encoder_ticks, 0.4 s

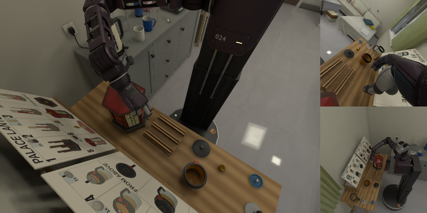R joints 83 69 -96 110 111 -47 -48, 433 -182 279, 4 6 -100, 23 97 7, 49, tips 12 9 105, 20 70 106, 6 70 106, -8 34 55, -18 33 50. Torso joints 832. Base. Camera 647 -4 732, -48 -24 -84, -45 89 1
2992,2828,959,3305,3316,1512,1503,49,12,9,105,20,70,106,6,70,106,-8,34,55,-18,33,50,832,0,0,2048

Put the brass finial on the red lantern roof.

2954,2679,892,3333,3122,1628,1711,49,12,9,105,20,71,106,6,70,106,-9,34,55,-18,33,50,834,0,0,2048
